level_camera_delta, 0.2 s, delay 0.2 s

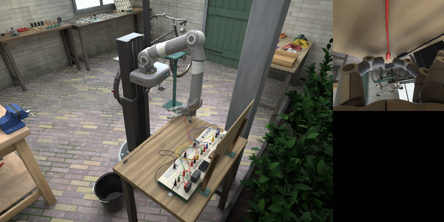R 147 1018 1340, -17 82 55, -99 -14 -9, 20, tips 0 -23 158, 30 125 157, 0 21 160, -30 125 157. Base. Camera 1039, 0 59 81, 100 -1 0

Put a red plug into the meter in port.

R499514500500500500498t500503500i500500500m500497500r500500500 B500500500
